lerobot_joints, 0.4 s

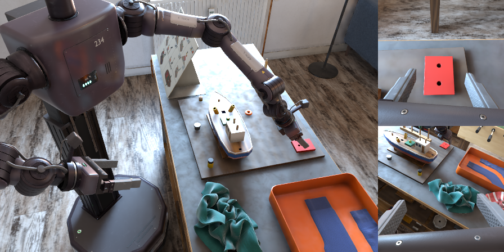R joints -14 64 27 133 -64 19 -136, 407 -178 321, 34 79 -52, 94 -21 28, 110. L joints 75 45 -102 58 -39 -30 -41, 679 467 71, 49 42 -76, 65 -76 0, 76. Torso joints 764. Base. Camera 827 -464 945, -43 58 -69, 81 59 -1
{"right_j1.pos": -14.1, "right_j2.pos": 63.7, "right_j3.pos": 27.3, "right_j4.pos": 132.8, "right_j5.pos": -64.5, "right_j6.pos": 19.5, "right_j7.pos": -136.2, "right_grip.pos": 100, "left_j1.pos": 74.6, "left_j2.pos": 45.2, "left_j3.pos": -102.1, "left_j4.pos": 57.9, "left_j5.pos": -39.4, "left_j6.pos": -29.7, "left_j7.pos": -41.2, "left_grip.pos": 69, "t1.pos": 764.5, "forward.pos": 0.0, "left.pos": 0.0, "turn_left.pos": 0.0}

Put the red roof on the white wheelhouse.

{"right_j1.pos": -14.2, "right_j2.pos": 63.6, "right_j3.pos": 27.4, "right_j4.pos": 132.8, "right_j5.pos": -64.6, "right_j6.pos": 19.5, "right_j7.pos": -136.2, "right_grip.pos": 100, "left_j1.pos": 72.5, "left_j2.pos": 40.5, "left_j3.pos": -100.8, "left_j4.pos": 50.1, "left_j5.pos": -40.2, "left_j6.pos": -29.5, "left_j7.pos": -39.2, "left_grip.pos": 69, "t1.pos": 764.5, "forward.pos": 0.0, "left.pos": -0.1, "turn_left.pos": 0.0}
